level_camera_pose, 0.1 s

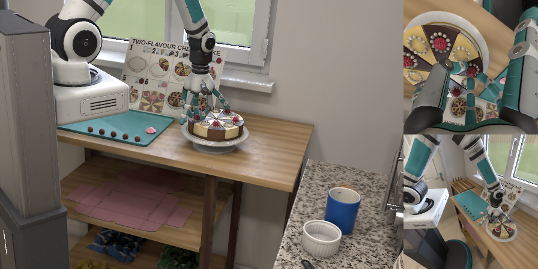R 23 603 1523, 0 100 0, -72 0 69, 28, tips 0 -22 147, 109 -35 133, 13 18 147, -13 18 147, -110 -36 131. Base. Camera 727, 2 41 91, 100 -6 0
R506651631500600500428500569028t500500500i500500500m500500500r500500500l500500500 B500500500

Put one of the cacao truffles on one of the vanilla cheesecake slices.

R506647631500600500428500569032t500498500i504499496m501502500r499502500l498500498
